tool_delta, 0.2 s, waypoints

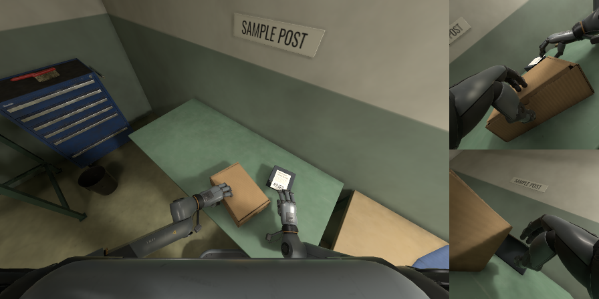R 275 733 271, 8 55 83, 7 -83 55, 40, tips 17 19 123, 26 75 124, 6 75 124, -15 75 121. L -4 709 255, 39 89 25, -75 46 -48, 57, tips 16 -10 124, 27 -83 124, 6 -84 125, -16 -84 121. Base. Head 0 52. Camera 800, 0 79 61, 100 0 0

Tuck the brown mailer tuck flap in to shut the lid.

R500500500500500500499t500500500i500500500r500499500 L500500501500500500499t500500500i500500500m500501500r500500500 B500500500
